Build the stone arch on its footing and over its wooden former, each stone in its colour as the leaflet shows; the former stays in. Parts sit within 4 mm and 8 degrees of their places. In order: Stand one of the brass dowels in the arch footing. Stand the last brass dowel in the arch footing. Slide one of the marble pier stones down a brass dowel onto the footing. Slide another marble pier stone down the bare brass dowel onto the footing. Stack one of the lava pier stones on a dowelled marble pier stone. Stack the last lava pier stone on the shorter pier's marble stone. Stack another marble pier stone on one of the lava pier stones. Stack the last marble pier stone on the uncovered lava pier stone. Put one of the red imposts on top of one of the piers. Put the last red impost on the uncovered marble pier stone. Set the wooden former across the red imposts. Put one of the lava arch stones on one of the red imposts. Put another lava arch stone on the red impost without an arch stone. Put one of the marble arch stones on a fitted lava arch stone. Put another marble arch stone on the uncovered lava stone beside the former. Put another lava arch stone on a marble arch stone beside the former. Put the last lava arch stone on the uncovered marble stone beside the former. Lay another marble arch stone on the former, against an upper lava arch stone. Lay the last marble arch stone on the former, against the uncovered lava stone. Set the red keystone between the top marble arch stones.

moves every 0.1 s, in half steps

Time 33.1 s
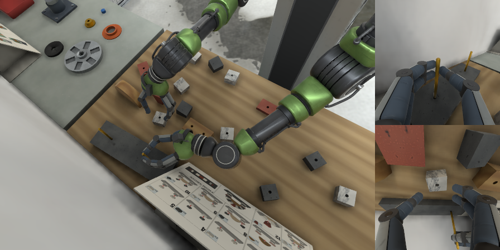C564 R454668340487591461594500467057t500462646i512537647m488536647e526623428 L453655297403508476476502597004t500511646i512489647m488490647e580619335

L500502500
L502504500
L502504500
L502506502
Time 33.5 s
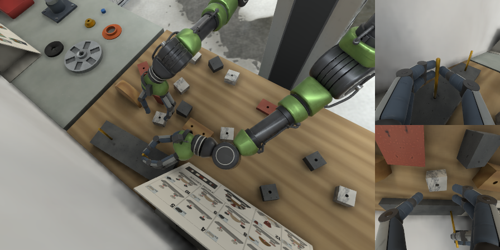C564 R454668340487591461594500467057t500462646i512537647m488536647e526623428 L452656297403508476476502597004t500511646i512489647m488490647e580618334

L500506502
L502506502
L502504502
hold
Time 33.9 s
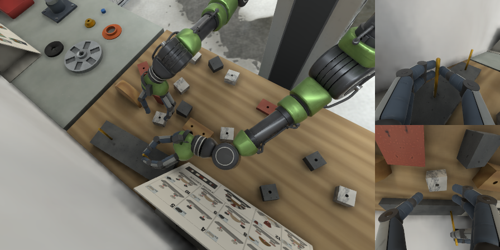C564 R454668340487591461594500467057t500462646i512537647m488536647e526623428 L452657297403508476476502597004t500511646i512490647m488490647e579618334

hold
hold
L502506500
L502512500
L502516500
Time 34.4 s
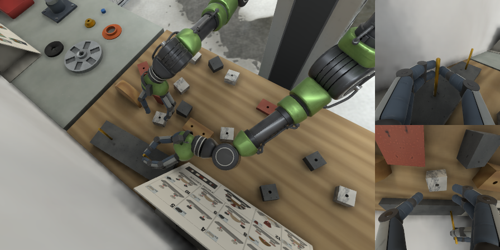C564 R454668340487591461594500467057t500462646i512537647m488536647e526623428 L452658297403509476476502597004t500511646i512490647m488490647e579618334

L502514502
L502510502
Lt500497499m500503499
Lt500499500i500501500m500501500
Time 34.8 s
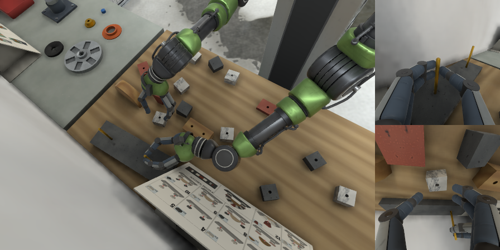C564 R454668340487591461594500467057t500462646i512537647m488536647e526623428 L452660297403508476476502597004t500511646i512490647m488490647e578617333

Lt500501500i500499500m500499500
Lt500502500i500498500m500498500
L500500500t500503500i500496500m500496500
Lt500504500i500495500m500495500
Lt500509500i500491500m500491500
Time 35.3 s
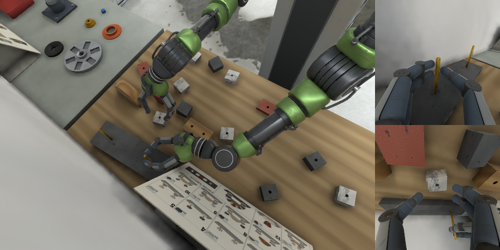C564 R454668340487591461594500467057t500462646i512537647m488536647e526623428 L452660297403508476476502597013t500515646i512485647m488485647e578617333

hold
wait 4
Lm500500499
hold
hold
